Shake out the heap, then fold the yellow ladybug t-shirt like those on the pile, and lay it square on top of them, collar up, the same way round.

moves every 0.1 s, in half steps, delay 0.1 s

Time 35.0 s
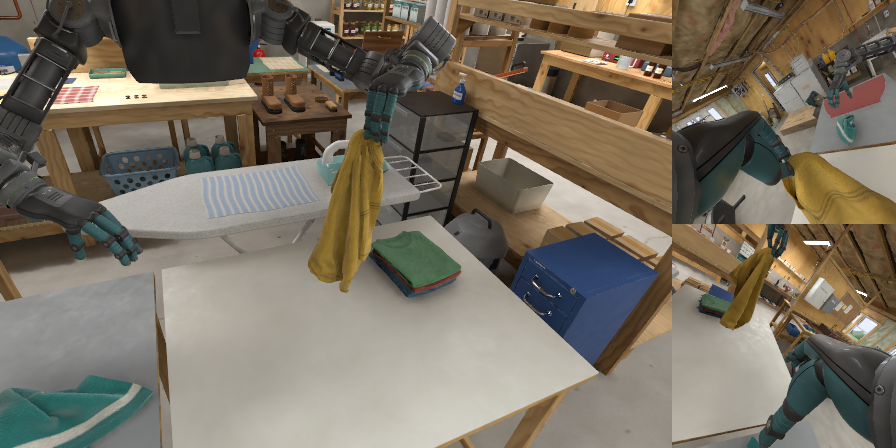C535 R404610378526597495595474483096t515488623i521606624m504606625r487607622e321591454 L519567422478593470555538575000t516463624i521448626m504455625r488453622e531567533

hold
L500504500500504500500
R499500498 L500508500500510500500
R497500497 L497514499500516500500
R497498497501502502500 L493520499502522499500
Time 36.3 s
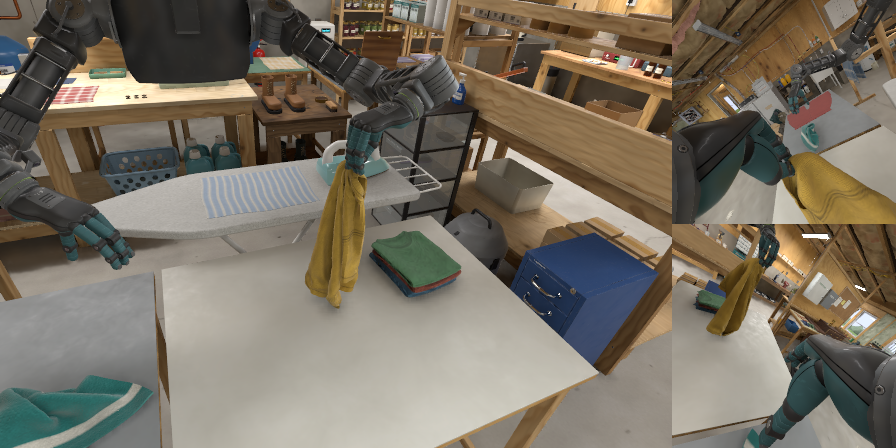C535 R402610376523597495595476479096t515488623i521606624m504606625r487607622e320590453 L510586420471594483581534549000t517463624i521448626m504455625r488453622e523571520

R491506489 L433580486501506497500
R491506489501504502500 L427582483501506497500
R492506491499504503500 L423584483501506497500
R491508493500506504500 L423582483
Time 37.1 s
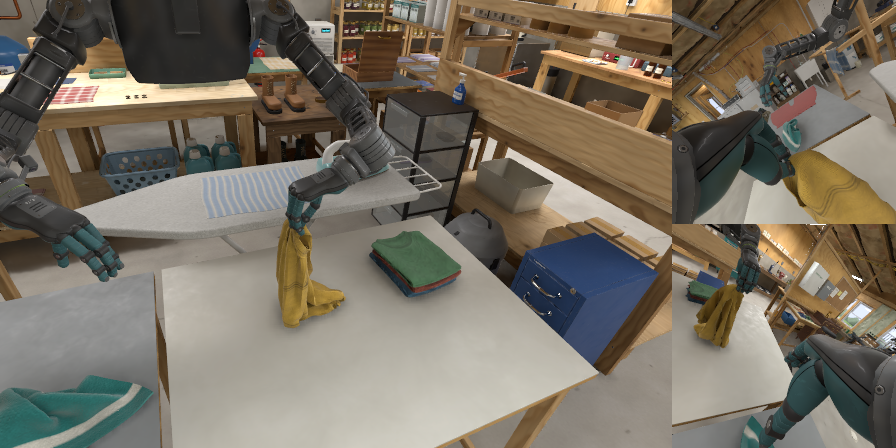C535 R398612373520598495594479473096t515488623i521606624m504606625r487607622e320590453 L482617414473595486585530544000t517463624i521448626m504455625r488453622e512584517

R496506500501504502500 L431576486503500497500e466520482
R497504497501504502500 L431576486500500496500
R497504497501504502500 L433574486500500496500
R497504497501504502500 L431574486
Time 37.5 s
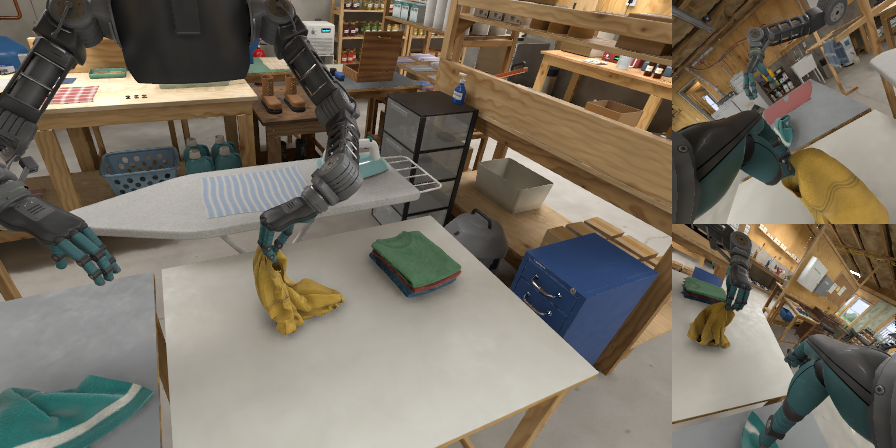C535 R397613373518598495593481470096t515488623i521606624m504606625r487607622e319590453 L468633411475596487586528544000t517463624i521448626m504455625r488453622e505589513

R495506498501504502500 L428572485501500497500
R496506500501504502500 L428572485502500495500
R496506500498506501500 L428570485
R495506498498506501500 L427570483501500497500
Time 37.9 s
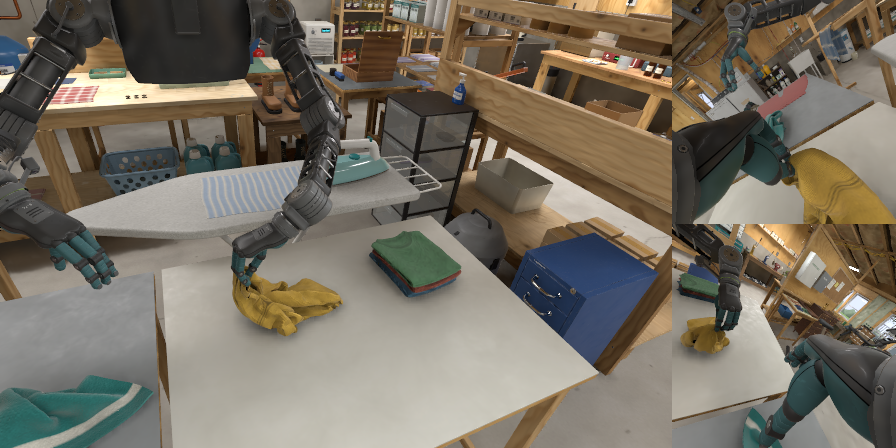C535 R396614372517598495593483467096t515488623i521606624m504606625r487607622e318591454 L451650407478597489586525544000t517463624i521448626m504455625r488453622e491593507

R494506496500504500500 L426570484501500497500
R492508497500504500500 L426566484500500496500
R492508497500504500500 L430560484500500496500
R493508499500504500500 L440552487501500497500e423466453
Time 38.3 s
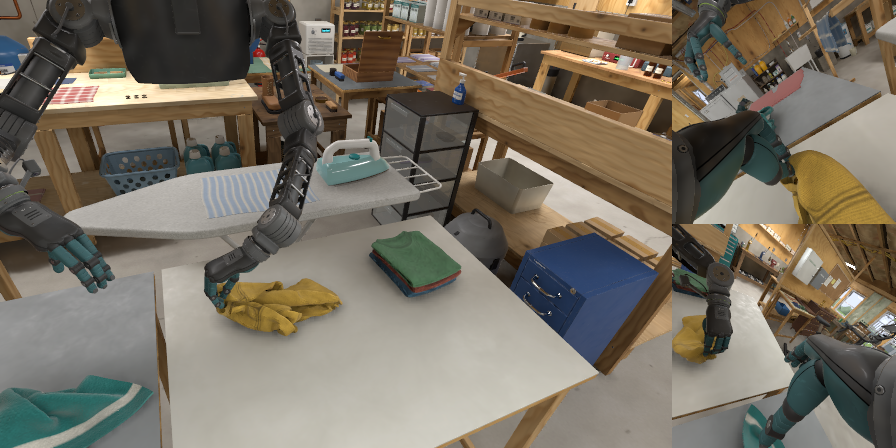C535 R395616371516598494591482464096t515488623i521606624m504606625r487607622e317591455 L436664404480597490587523544000t517463624i521448626m504455625r488453622e475592499

R497504497 L457536490e436462458
R499502498500502500500 L476522491501498497500e436454458
R500502500 L485516500e431448460
L489506500e449462474
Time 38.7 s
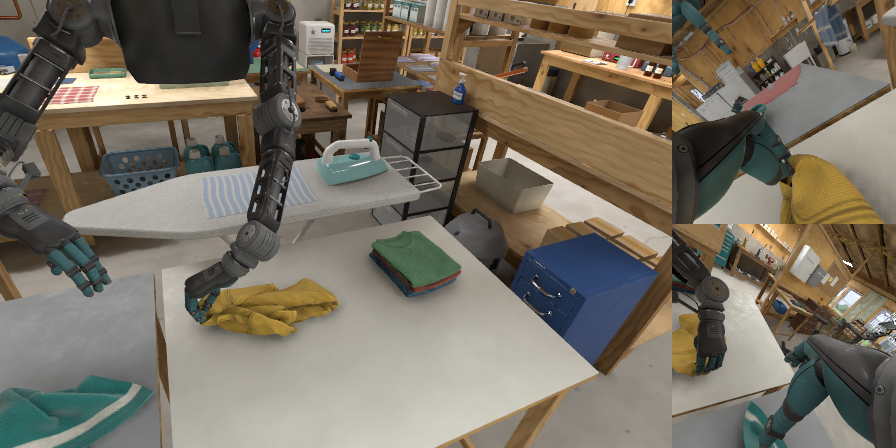C535 R394617371516598494591483462096t515488623i521606624m504606625r487607622e317591455 L428671402481598490587521545000t517463624i521448626m504455625r488453622e460583490

Le481486491
hold
hold
hold
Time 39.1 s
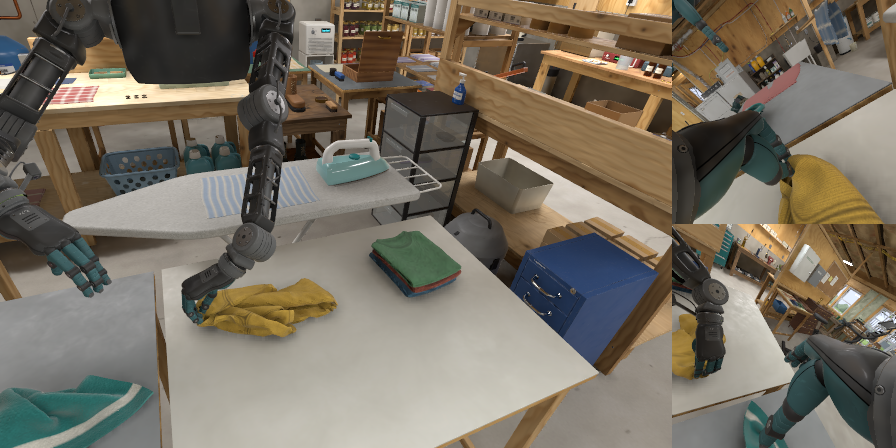C535 R394617371516598494591483462096t515488623i521606624m504606625r487607622e317591455 L427672402481598490587521545000t517463624i521448626m504455625r488453622e458581489

hold
L501500502
Le500500500
hold
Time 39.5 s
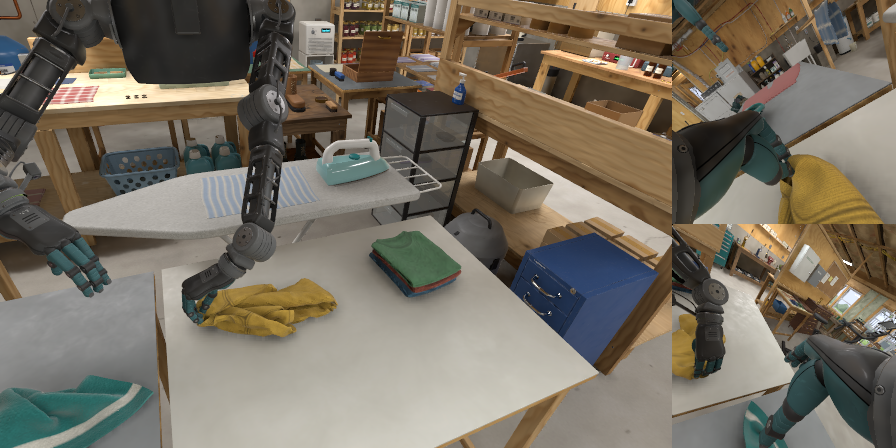C535 R394617371516598494591483462096t515488623i521606624m504606625r487607622e317591455 L427672402481598490587521545000t517463624i521448626m504455625r488453622e457580488

hold
hold
hold
hold
hold
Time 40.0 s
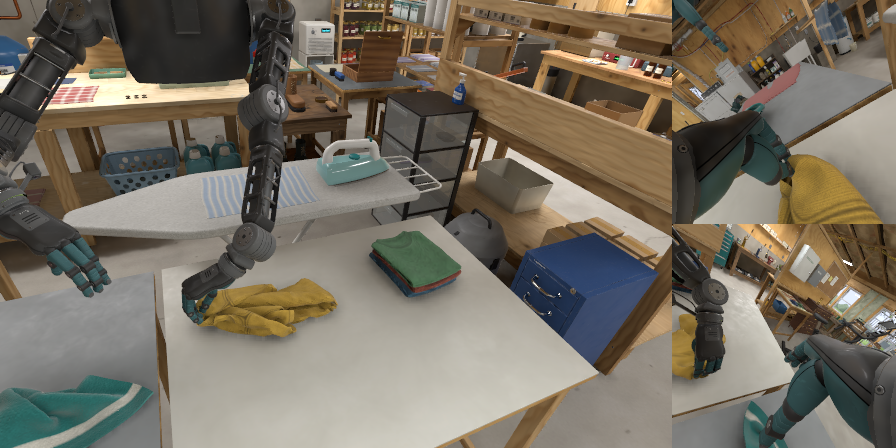C535 R394617371516598494591483462096t515488623i521606624m504606625r487607622e317591455 L427672402481598490587521545000t517463624i521448626m504455625r488453622e458581489

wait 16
Lt503464481i497524488m501506495r500498500
Lt500484493i499503498m500492500r500492500
Lt499508499i500485500m499479501r499481501
Lt498518500i499481500m499477501r500479500
Lt498523501i499480499m499482500r500486500
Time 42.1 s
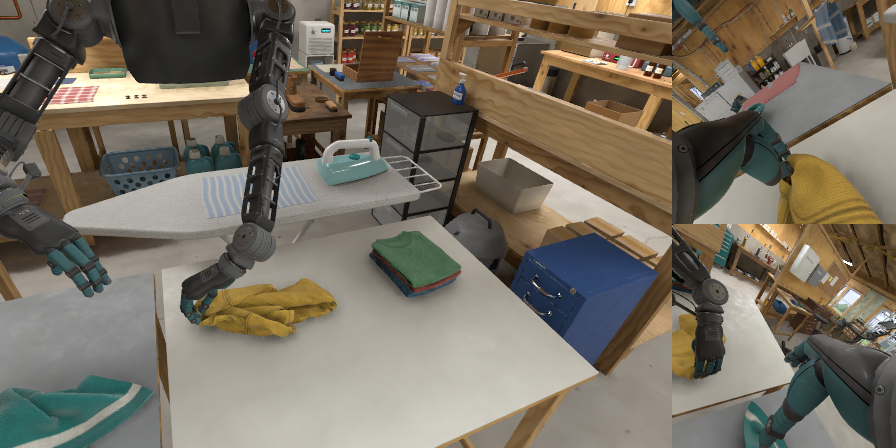C535 R394617371516598494591483462096t515488623i521606624m504606625r487607622e317591455 L427672402481598490587521545001t517461623i521444626m505446625r487444622e458581489

Lt499514501i500489499m500488500r501490499
Lt500504500i500496499m500494500
Lr500496500
Lt500499500i500501500
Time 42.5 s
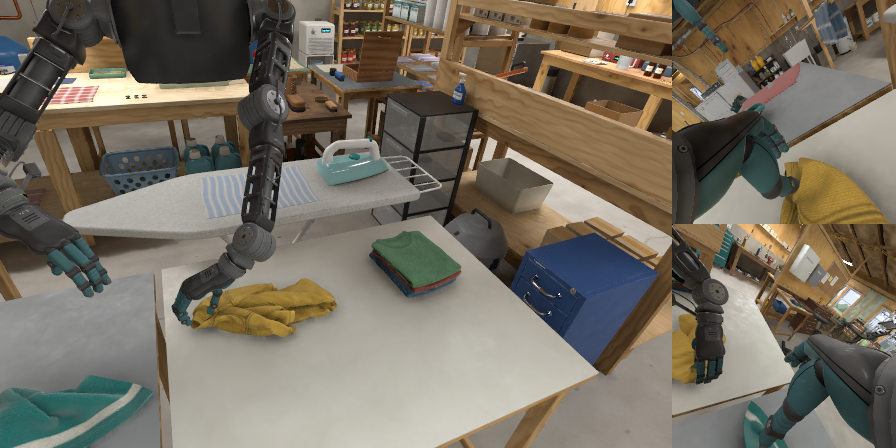C535 R394617371516598494591483462096t515488623i521606624m504606625r487607622e317591455 L427672402481598490587521545040t515481624i521426625m504426625r488427622e458581489

hold
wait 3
L506490489499498498500t500506500i500493500m500494500r500493500e541530519
L505478491499496498500t500510500i500490500m500490500r500490500e579556542
L503464503500492500500i500491500e602556554
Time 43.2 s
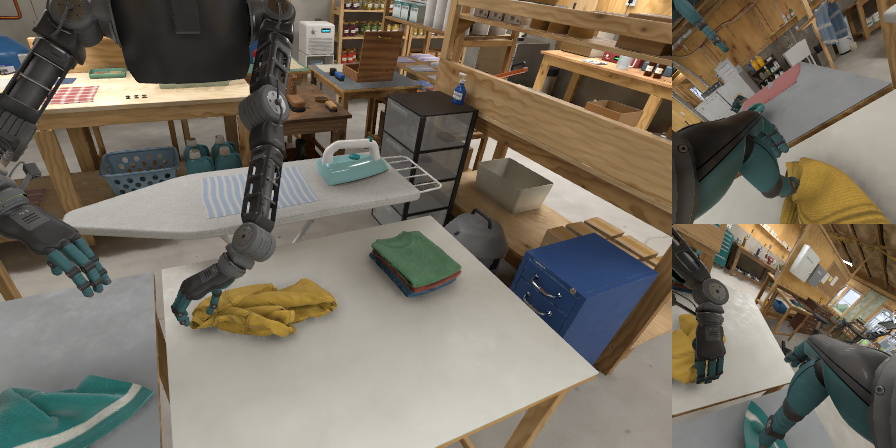C535 R394617371516598494591483462096t515488623i521606624m504606625r487607622e317591455 L428670401482598490587521545045t515483624i521423625m504423625r488422622e466586492

L498450510501488502500e597534547
L496448511501484502500e584518538
L498454510500478500500
L500466509502472499500
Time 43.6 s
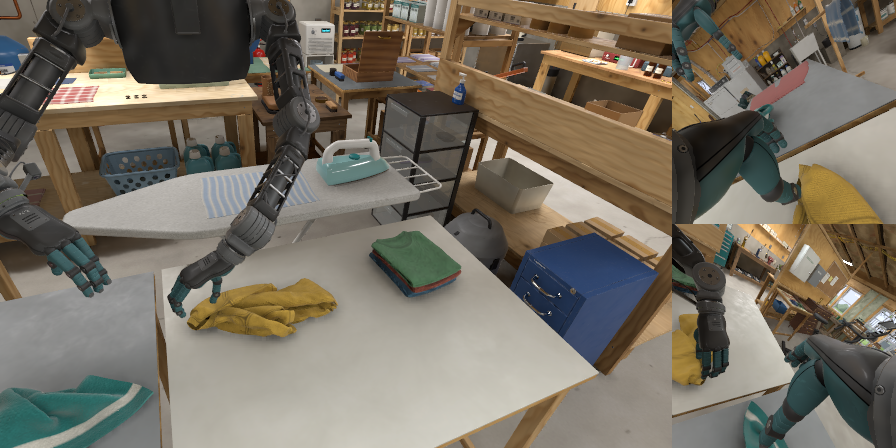C535 R394617371516598494591482462096t515488623i521606624m504606625r487607622e317591455 L428661403483598489582520554059t515490624i521416625m504416625r488416622e483591501

L500474511504466500500
L502480510504464500500
L506484513504464500500e530506524
L508486514504464500500
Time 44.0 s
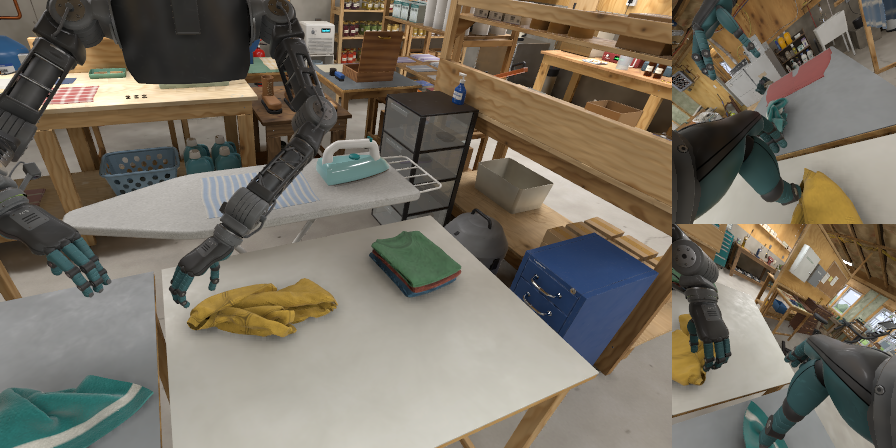C535 R394617371516598494591482462096t515488623i521606624m504606625r487607622e317591455 L429657405487598488567518572059t515490624i521416625m504416625r488416622e492591506

L511486515506462499500
L514486513506462498500
L514488513504462498500
L517492514504462498500
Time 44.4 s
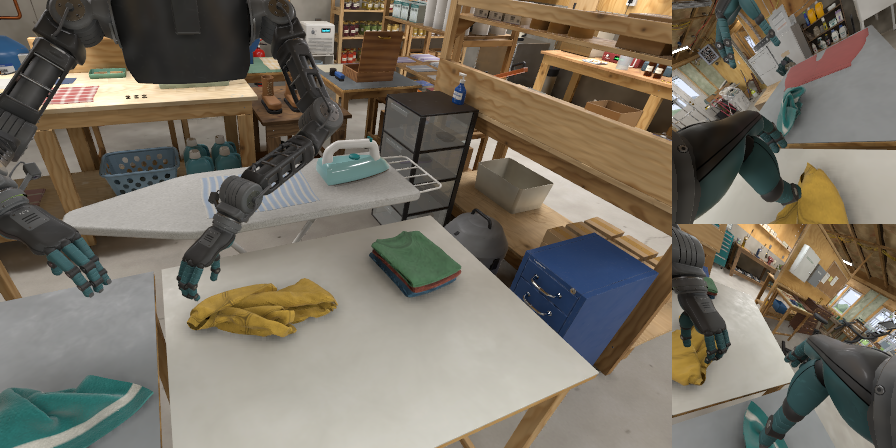C535 R394617371516598494591483462096t515488623i521606624m504606625r487607622e317591455 L431654408491599488549515586059t515490624i521416625m504416625r488416622e494594510

L519492518504462498500
L521492517506462498500
L523494518506464498500
L523494518506464498500
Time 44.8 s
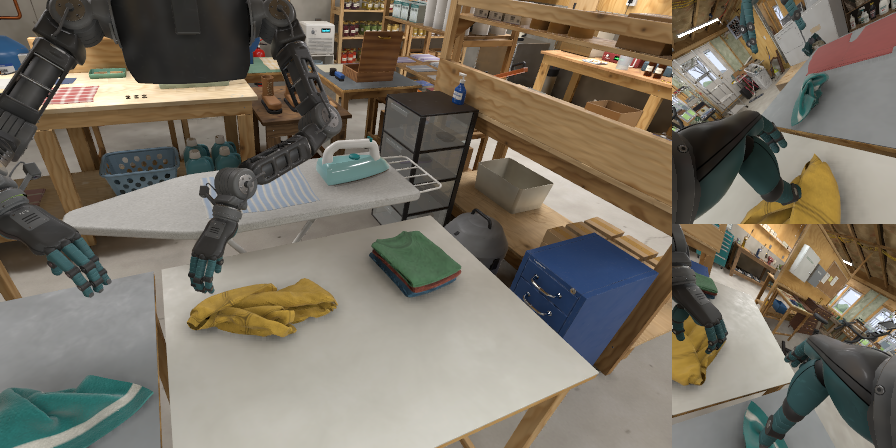C535 R394617371516598494591483462096t515488623i521606624m504606625r487607622e317591455 L436652412496599490520511597059t515490624i521416625m504416625r488416622e493600517

L526496519504462498500
L527496521504462498500
L529498522506464498500e496510515
L527498521506466498500e498508510
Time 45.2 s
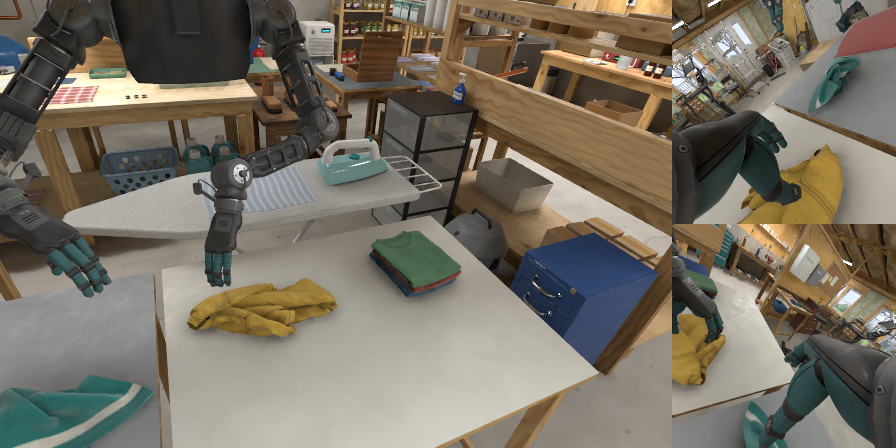C535 R394617371516598494591483462096t515488623i521606624m504606625r487607622e317591455 L440651415498600491497509600059t515490624i521416625m504416625r488416622e492603520

L528498519504470498500
L520500515504476498500
L516500513504482498500
L509500505
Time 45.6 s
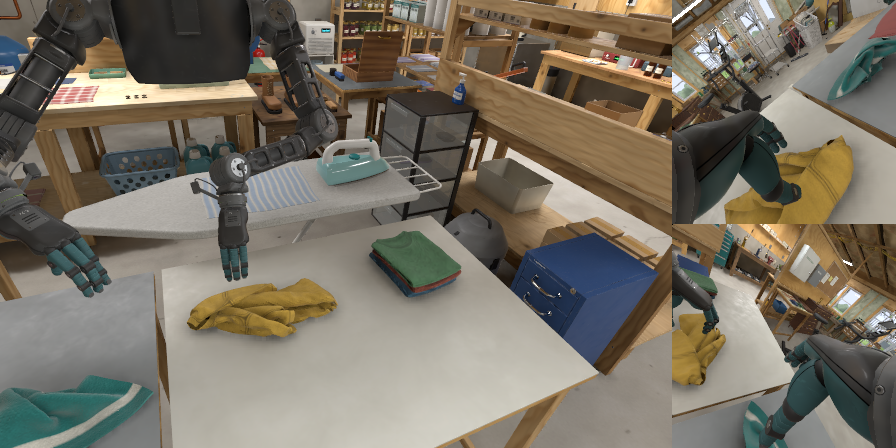C535 R394617371516598494591483462096t515488623i521606624m504606625r487607622e317591455 L446651420501600495474505596059t515490624i521416625m504416625r488416622e491605523

hold
L501500502499500498500
L498500501
hold
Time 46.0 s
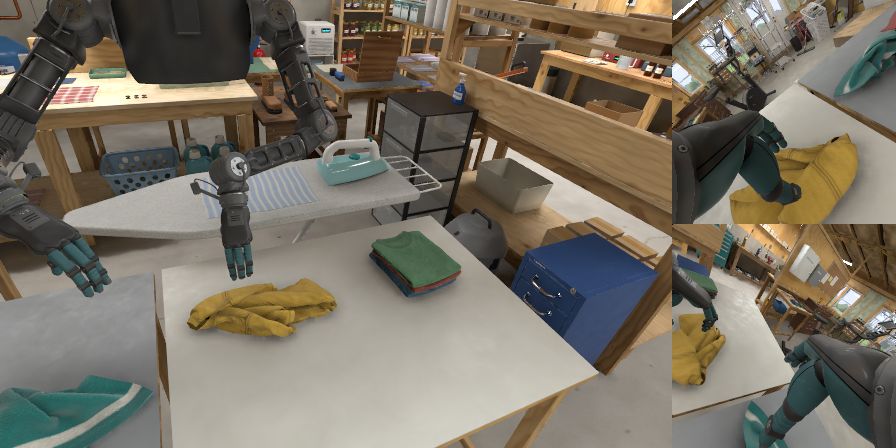C535 R394617371516598494591483462096t515488623i521606624m504606625r487607622e317591455 L447651420502600495471505596059t515490624i521416625m504416625r488416622e491605523

hold
hold
L498502496503498503500t500494500i500505500m500505500r500505500
L499504492508496503500
L499506487512496503500i500505500m500505500r500505500
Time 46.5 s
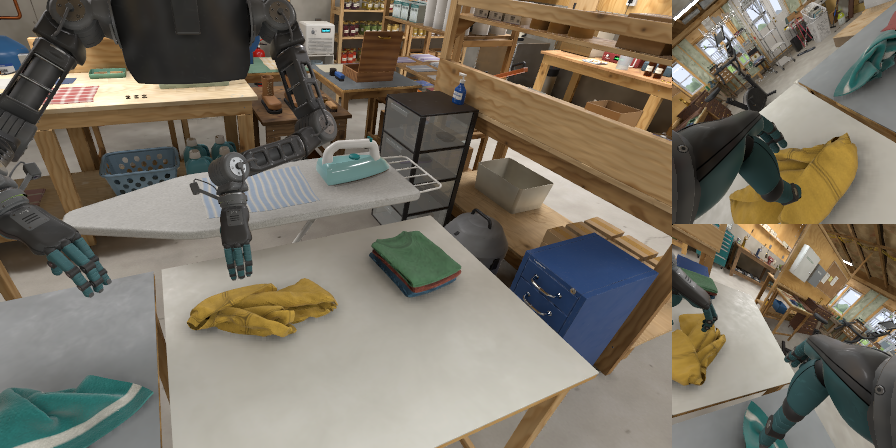C535 R394617371516598494591483462096t515488623i521606624m504606625r487607622e317591455 L447651420501600496471505596057t515489624i521417625m504417625r488417622e490605523

L498510486515494504500t500495500m500501500
L497514482518492507500t501483498i500509499m500504499
L497520482519492509500t500494500i500504500m500503500
L497522482521492508500t500504500i500499500m500501500
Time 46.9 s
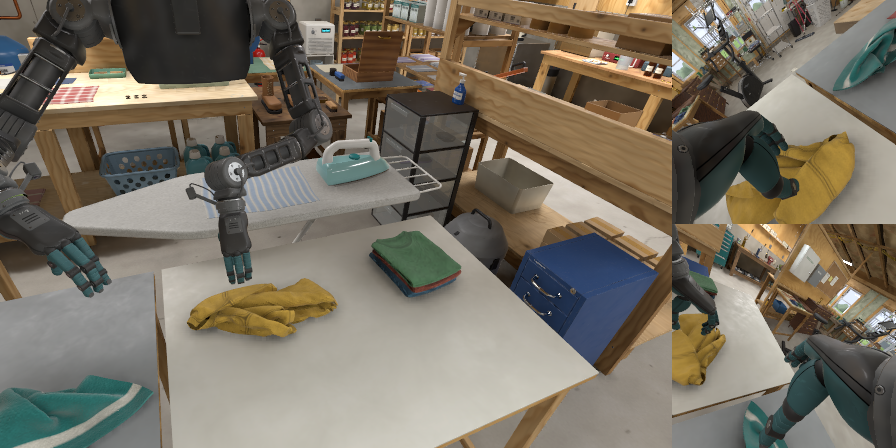C535 R394617371516598494591483462096t515488623i521606624m504606625r487607622e317591455 L446653417497600508466491594036t516476624i521426625m504423625r488422622e485603516

L498526486521490508500
L496526486521490508500
L497530488522492510500
L499532492521492508500
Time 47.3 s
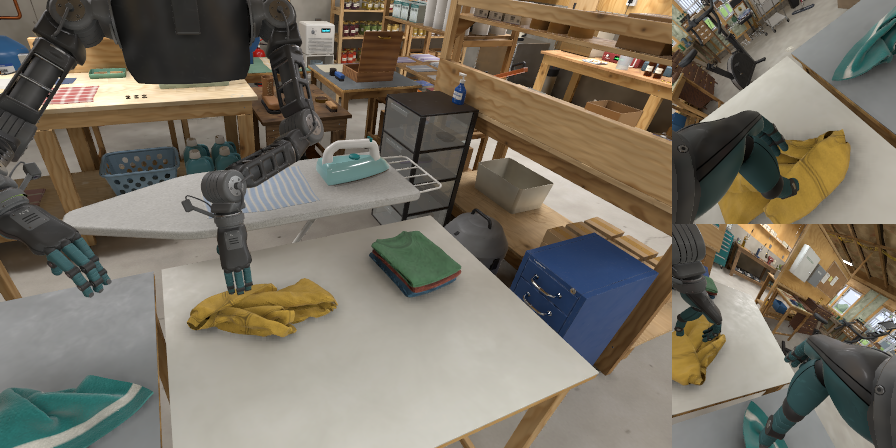C535 R394617371516598493591483462096t515488623i521606624m504606625r487607622e317591455 L445659415490597523462475589045t515483624i521423625m504423625r488422622e478601508

L499532494520492506500
L499534498513494505500
L499538498509496505500
L499540503505498502500e490488487
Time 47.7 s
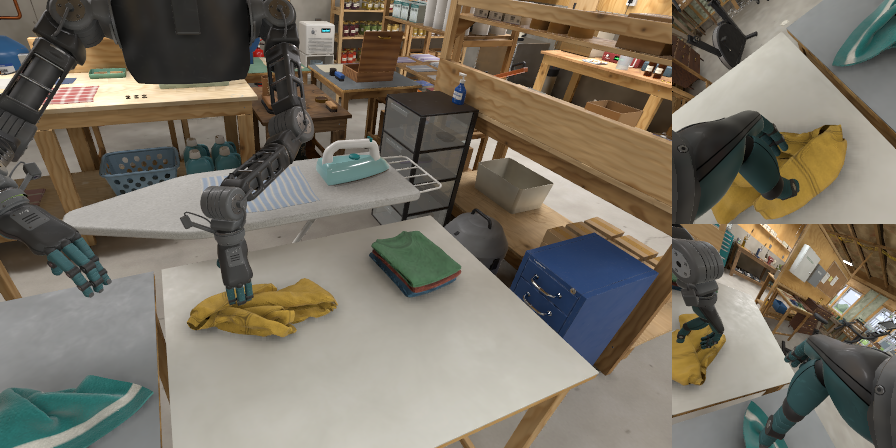C535 R394617371516598493591483462096t515488623i521606624m504606625r487607622e317591455 L445665414483593534459462583046t515483624i521423625m504423625r488422622e473598504

L498536501503498503500e497484484
L499526498503498501500e501486487
L500520500e498492490
L500510500
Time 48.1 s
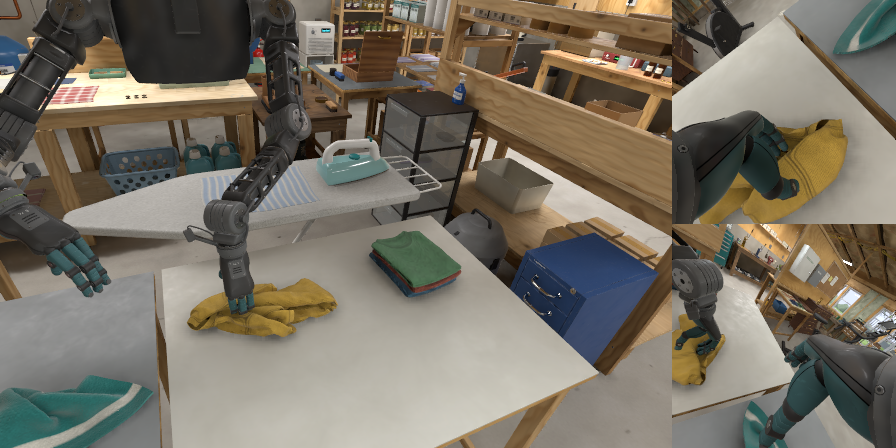C535 R394617371516598494591483462096t515488623i521606624m504606625r487607622e317591455 L445672414482591536459459581046t515483624i521423625m504423625r488422622e472596501

hold
hold
hold
hold
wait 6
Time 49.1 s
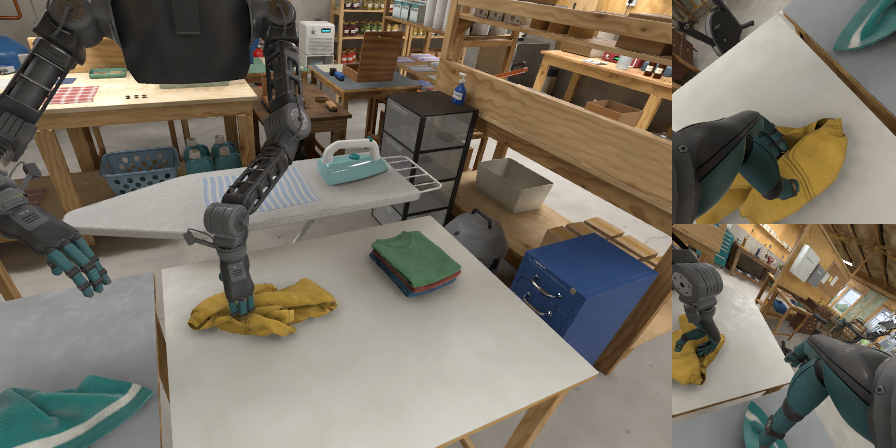C535 R394617371516598494591483462096t515488623i521606624m504606625r487607622e317591455 L445673414482591536458459581046t515483624i521423625m504423625r488422622e472595501

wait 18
Lt500495500i500505500m500505500r500505500
hold
Li500505500m500505500r500506500e505494496
Lt500497500i500504500m500505500r500506500
L500500500t500497500i500504500m500505500r500506500
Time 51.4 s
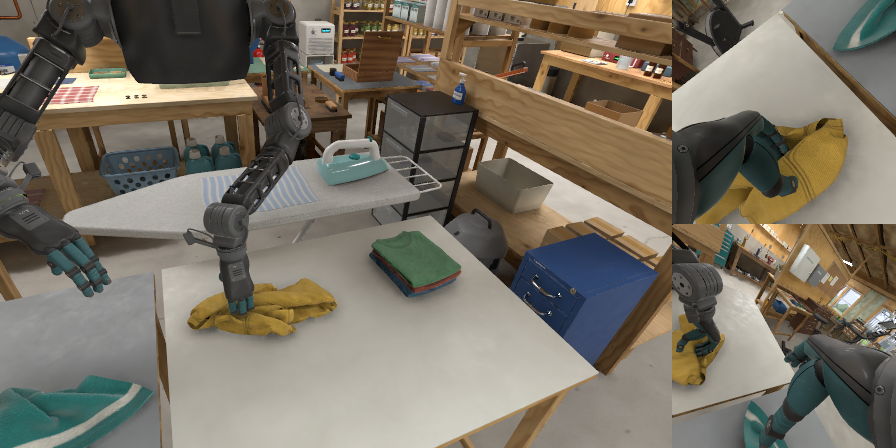C535 R394617371516598494591483462096t515488623i521606624m504606625r487607622e317591455 L445673414482591536458459581035t515478624i521429625m504429625r488429622e473594500

Li500504500m500505500r500506500
Lt500497500i500504500m500505500r500506500
Lt500497500i500504500m500505500r500506500
Lt500497500i500505500m500505500r500506500
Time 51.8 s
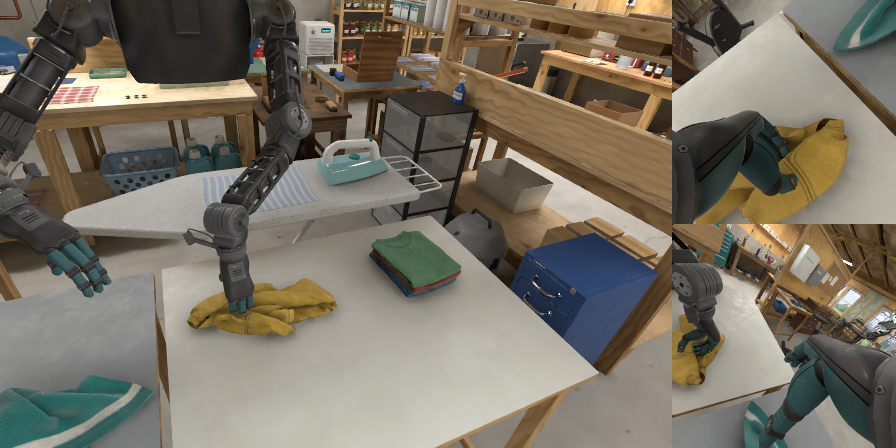C535 R394617371516598494591483462096t515488623i521606624m504606625r487607622e317591455 L444673414482591536458459581026t515475624i521434625m504436625r488436622e473594500

Lt500496500i500505500m500505500r500506500
Li500505500m500505500r500506500
Lt500496500i500505500m500505500r500506499
Lt499496500i500505500m500505500r500506499
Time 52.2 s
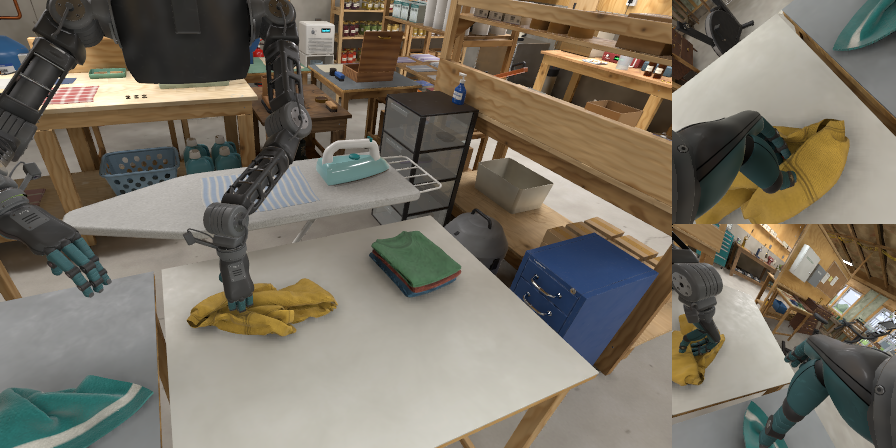C535 R394617371516598494591483462096t515488623i521606624m504606625r487607622e317591455 L444673414482591536458459581017t516472624i521439625m504441625r488443622e473594500

Lt499496500i500505500m500505500r500506500
Lt500496500i500505500m500505500r500505500
Lt500496500i500505500m500505500r500505500
Lt500495500i500506500m500505500r500504500
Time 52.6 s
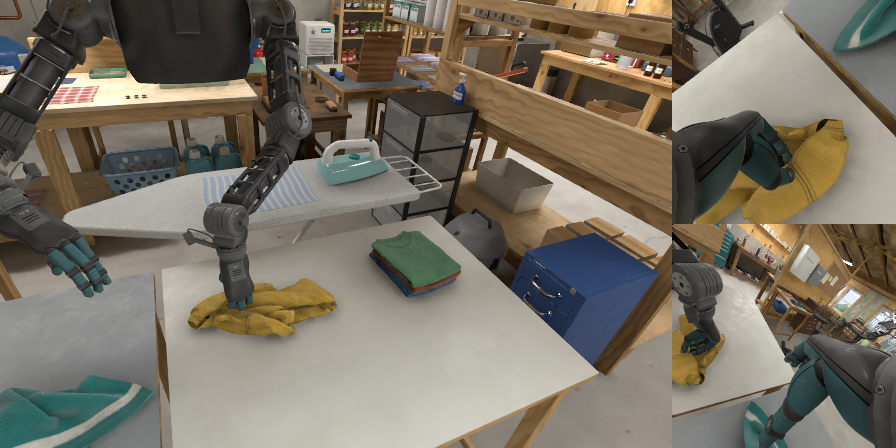C535 R394617371516598494591483462096t515488623i521606624m504606625r487607622e317591455 L444673414482591536458459581005t515466624i521446626m504448626r487450622e473594500

Lt500495500i500506499m500505499
Lt500495500i500506498
Lt500494500m500503500
Lt500493500
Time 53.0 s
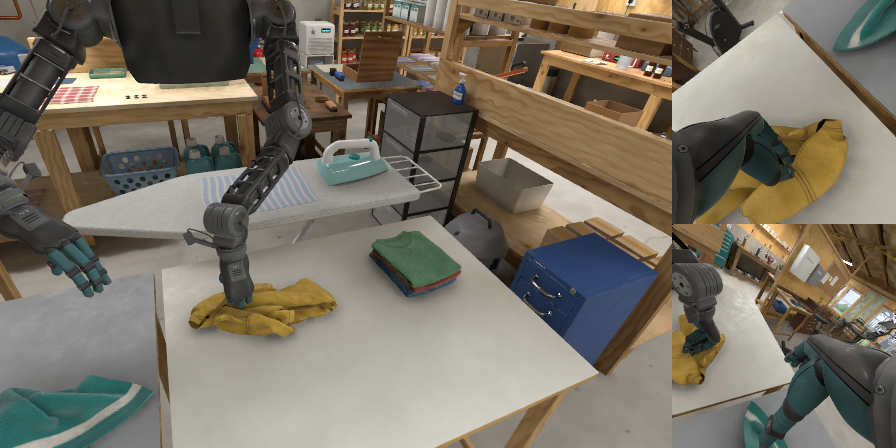C535 R394617371516598494591483462096t515488623i521606624m504606625r487607622e317591455 L444673414482591536458459581000t514465625i521450625m504451626r487453622e473594500

Lt501489497i499504499m500503499
Lt503473489i498514494m501509495
Lt506460479i497523489m501513492
Lt507457476i499525487m501514492
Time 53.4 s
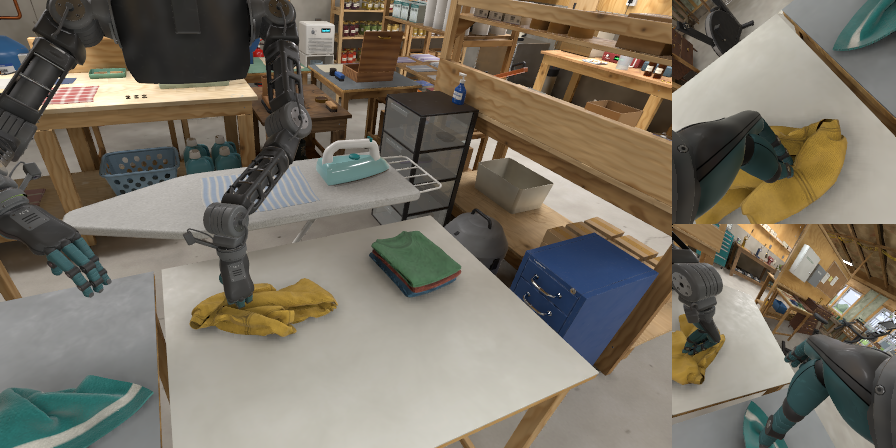C535 R394617371516598494591483462096t515488623i521606624m504606625r487607622e317591455 L444673414482591536458459581000t513463625i518450625m504452626r487453622e473594500

Lm501514492
Le507496497
hold
L500500500i497525487
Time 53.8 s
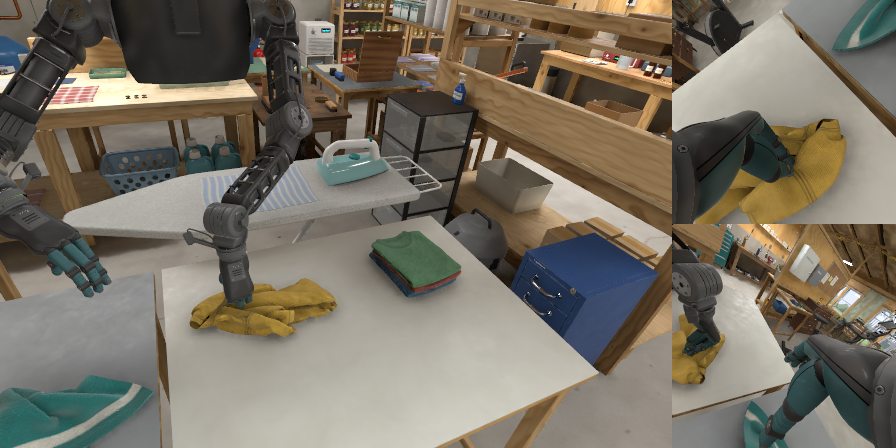C535 R394617371516598494591483462096t515488623i521606624m504606625r487607622e317591455 L444673414482591536458459581000t515462625i521451625m503453626r487453622e473594500

L499502503501500502500
hold
hold
L500500500t506458476
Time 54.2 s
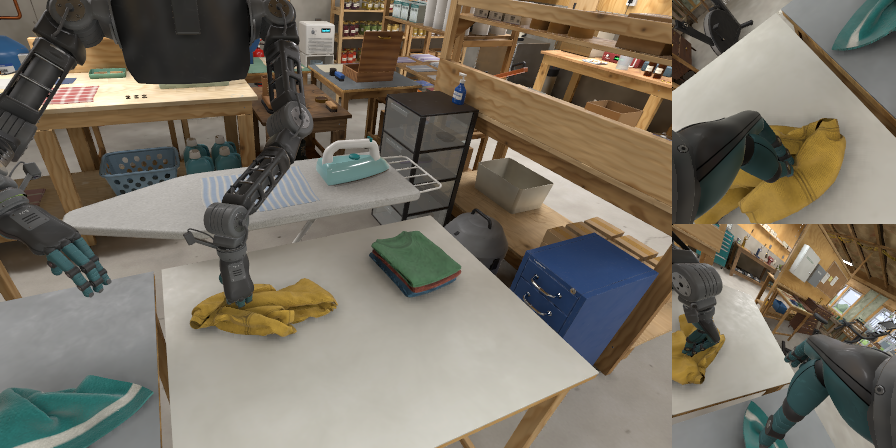C535 R394617371516598494591483462096t515488623i521606624m504606625r487607622e317591455 L444674415481591537459459581000t515462625i521451625m503453626r487453622e474594500

hold
hold
L498500501
hold
hold
L501502502
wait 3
